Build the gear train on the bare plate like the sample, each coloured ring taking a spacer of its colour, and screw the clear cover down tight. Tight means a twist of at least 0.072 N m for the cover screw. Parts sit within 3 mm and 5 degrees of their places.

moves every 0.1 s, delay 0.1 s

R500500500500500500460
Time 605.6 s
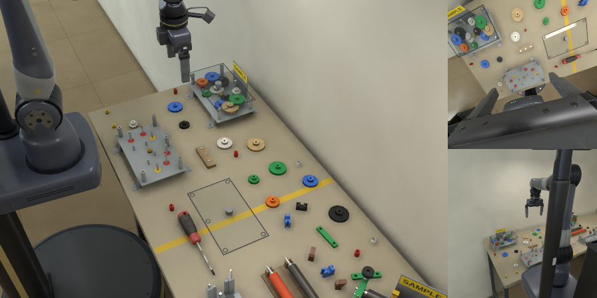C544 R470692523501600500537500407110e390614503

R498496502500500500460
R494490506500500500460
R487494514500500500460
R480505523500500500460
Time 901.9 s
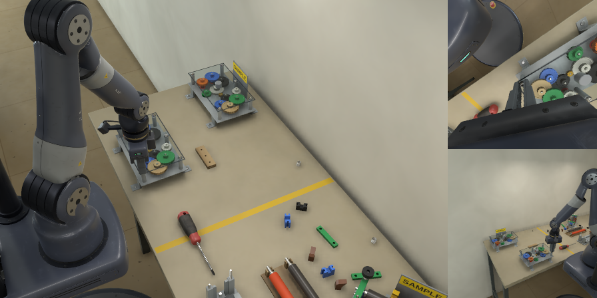C544 R443753489500600500493500600008e424619455

R501500499500555499500
R501500499500555500500
R501500499500554500500
R501500499499555500500
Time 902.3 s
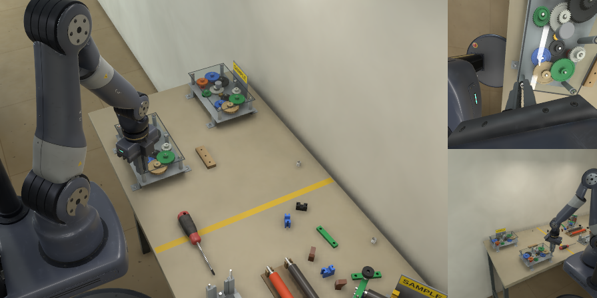C544 R443753489500600500569500573008e424619455

R501500499499555499500
R500500499500554499500
R500500499500554499500
R501500499500554500500
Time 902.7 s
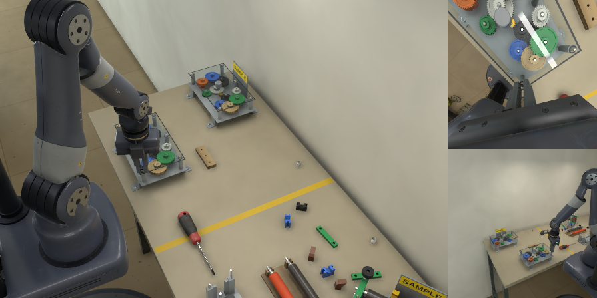C544 R443753489500600500600500498008e424619455

R501500499500555500500
R501500499500555500500
R501500499500554499500
R501500499499554499500
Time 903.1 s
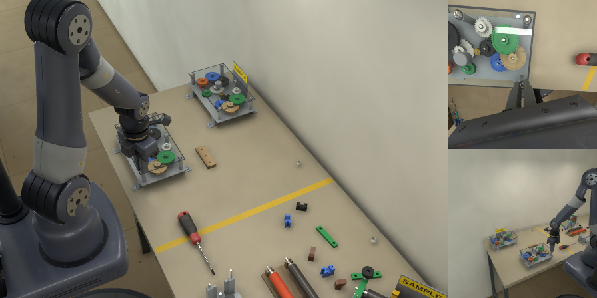C544 R443753489500600500566500425008e425619455

R500500499500554500500
R500500499500554500500
R500500499500555499500
R501500499500554499500
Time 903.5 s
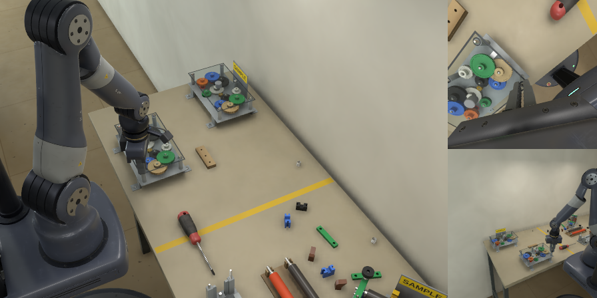C544 R443753489500600500489500401008e425619455

R501500499500555500500
R501500499500554500500
R501500499499554499500
R500500499499554499500
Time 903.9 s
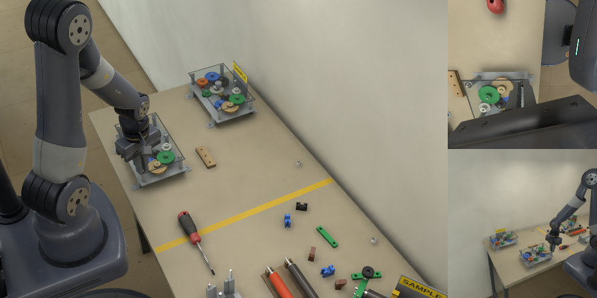C544 R443753489500600500420500440008e425619455

R500500499500555499500
R500500499500551500510
R501500499500531500508
hold
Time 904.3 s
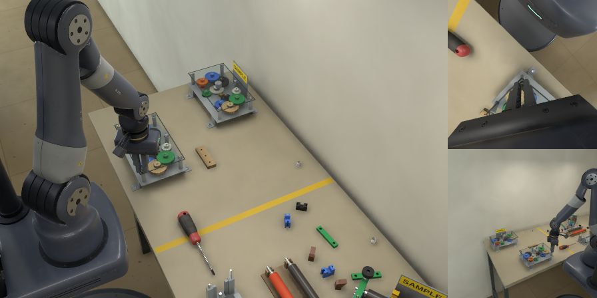C544 R443753489500600500401500516013e425619455

hold
R500499499500500500500
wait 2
R500500500
hold
R500500499500496500500
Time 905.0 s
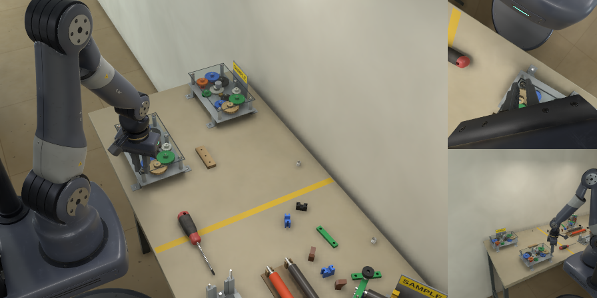C544 R444753489500600500403500526016e425619455

R500500499500477500500
R500499499500457500500
R500499499501448500500
R500500499501445501500
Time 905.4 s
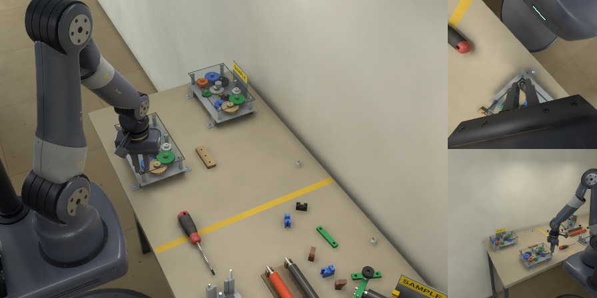C544 R444753489500600500400500492016e424619455

R500500499500446501500
R500500500500446500500
R500499500500445500500
R500499499500445501500
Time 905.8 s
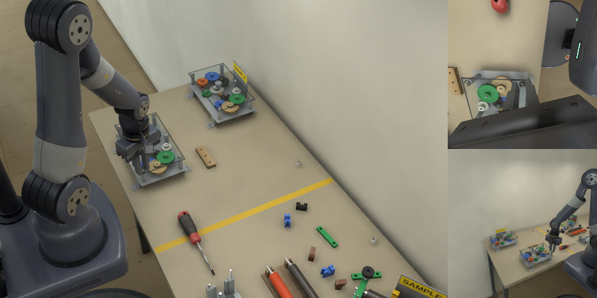C544 R444753489500600500438500422016e424619455

R500500499500446501500
R500500499500446500500
R500500499501445500500
R500500499501446501500
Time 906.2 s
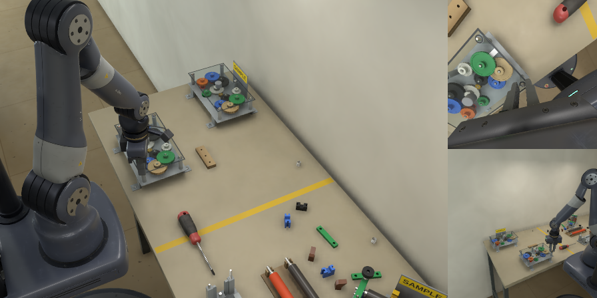C544 R444753489500600500516500401016e424619455

R500500499500446501500
R500499500500445500500
R500499500500445500500
R500500499500446500500
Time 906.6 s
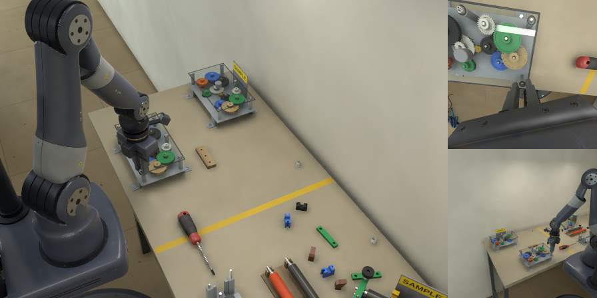C544 R443753489500600500583500445016e424619455

R500500499500446501500
R500500499500445501500
R500499499500446500500
R500499499500446500500
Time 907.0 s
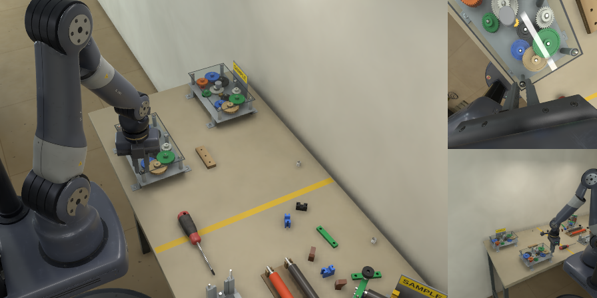C544 R443753489500600500597500524016e425619455

R500500499501446500500
R501500499501445501500
R500499499500446501500
R500500500500446500500
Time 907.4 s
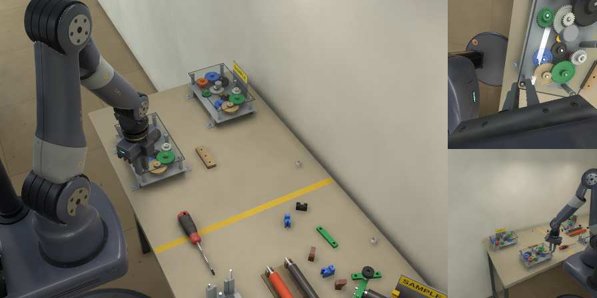C544 R443753489500600500548500588016e424619455

R500500500500446500500
R500500499500446500500
R500499499501446501500
R500499499501450501500
